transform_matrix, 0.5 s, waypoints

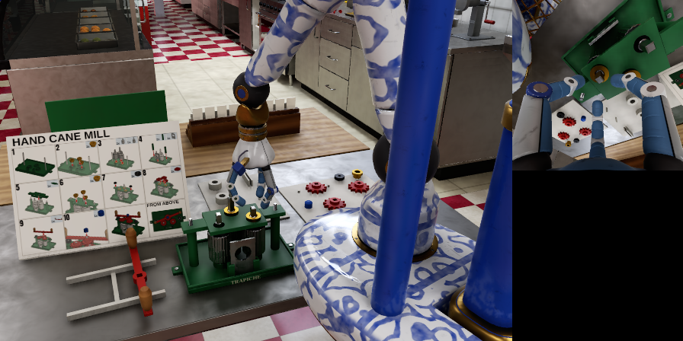R 342 133 170, -2 -1 -100, 99 13 -2, 43, tips 0 -29 146, 26 14 146, -26 15 146. Base. Camera -417 630 689, 75 -49 -44, -55 -83 -1
matrix: -0.133 0.991 -0.018 0.342 0.991 0.133 -0.012 0.133 -0.009 -0.020 -1.000 0.170; gripper: 0.043; thumb: 0.000 -0.029 0.146; index: 0.026 0.014 0.146; middle: -0.026 0.015 0.146
base: 0.000 0.000 0.000

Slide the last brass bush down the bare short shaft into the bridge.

matrix: -0.272 0.962 -0.016 0.397 0.962 0.272 -0.011 -0.034 -0.006 -0.018 -1.000 0.146; gripper: 0.046; thumb: 0.000 -0.030 0.147; index: 0.026 0.015 0.147; middle: -0.026 0.016 0.146
